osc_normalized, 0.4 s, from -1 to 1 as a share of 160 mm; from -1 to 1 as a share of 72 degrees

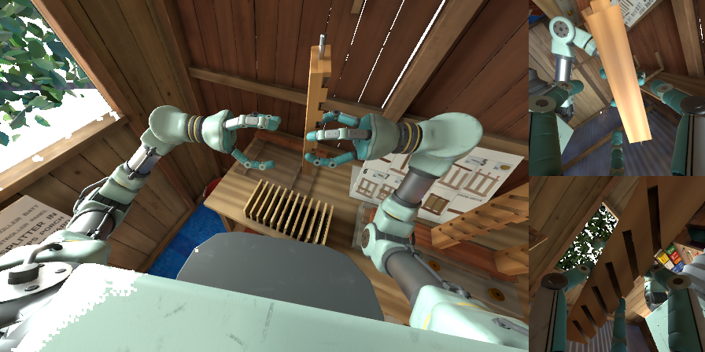R 406 -43 421, 1 99 -12, -98 -2 -21, 71, tips 0 -44 150, 35 26 149, -34 26 148. L 400 47 413, 0 -100 0, 100 0 -1, 106, tips 0 61 147, 53 -30 147, -53 -30 147. Base. Camera 99 14 668, 60 10 -80, 16 -99 0

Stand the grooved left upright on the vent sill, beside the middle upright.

[0.000, 0.001, 0.000, 0.000, 0.000, 0.000, 0.21, 0.000, 0.000, 0.000, 0.000, 0.000, 0.000, 0.000, 0.000, 0.000, 0.000, 0.001, 0.000, 0.000, 0.000, 0.000, -0.50, 0.000, 0.000, 0.000, 0.000, 0.000, 0.000, 0.000, 0.000, 0.000, -0.015, -0.065, -0.188]
